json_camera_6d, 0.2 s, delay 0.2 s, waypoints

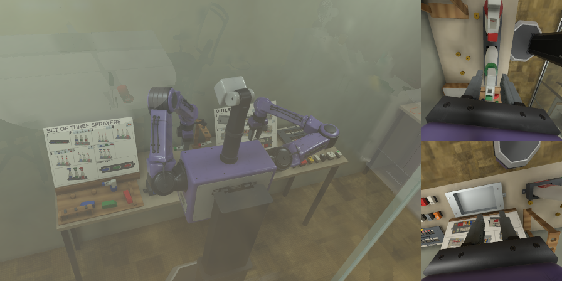R 230 -18 1735, -12 75 65, -92 16 -36, 34. L -128 30 1616, -12 75 65, 23 66 -72, 40. Base. Camera 1361, 12 -75 -65
{"right": {"position": [0.230, -0.018, 1.735], "rotation": [0.370, 0.647, -0.667, -0.921, 0.159, -0.356], "gripper": 0.034}, "left": {"position": [-0.128, 0.030, 1.616], "rotation": [0.966, -0.060, 0.251, 0.228, 0.655, -0.720], "gripper": 0.040}, "base": [0.000, 0.000, 0.000]}

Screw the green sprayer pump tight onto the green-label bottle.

{"right": {"position": [0.230, -0.019, 1.735], "rotation": [0.369, 0.647, -0.667, -0.921, 0.159, -0.356], "gripper": 0.034}, "left": {"position": [-0.129, 0.035, 1.621], "rotation": [0.945, -0.114, 0.308, 0.305, 0.648, -0.697], "gripper": 0.000}, "base": [0.000, 0.000, 0.001]}
